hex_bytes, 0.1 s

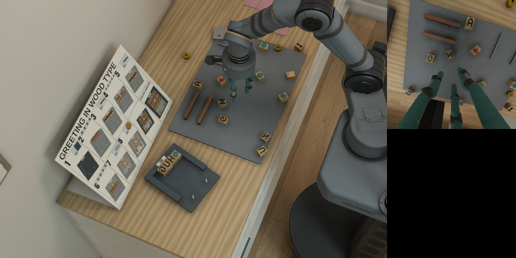R 48 1547 953, -1 100 0, -55 0 83, 44. Base. Camera 1644, -6 88 47, 100 6 0

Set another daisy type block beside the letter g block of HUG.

6CA87D83C8027F7859A87800800800
